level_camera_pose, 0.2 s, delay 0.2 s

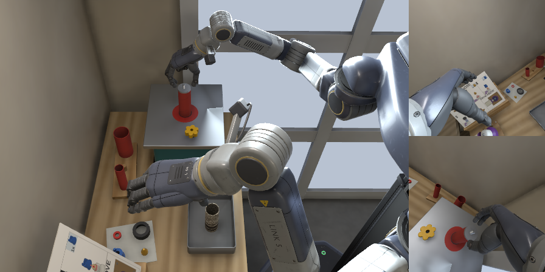R -58 848 928, 0 100 0, -100 0 6, 45, tips 15 15 124, 24 75 126, 6 75 125, -10 42 56, -22 42 51. L -53 585 348, -10 99 13, 99 11 -11, 96, tips 15 12 123, 21 -106 124, 4 -106 125, -13 -107 122, -28 -104 102. Base. Camera 1163, 1 77 64, 100 -1 0
R485712482500600500400500506045t500500500i500500500m500500500r500500500l500500500 L487646337490599513599511489096t500500500i500500500m500500500r500500500l500500500 B500500500

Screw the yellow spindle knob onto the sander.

R489707468500600500402500482066t500492500i500512500m500512500r501498506l501498507
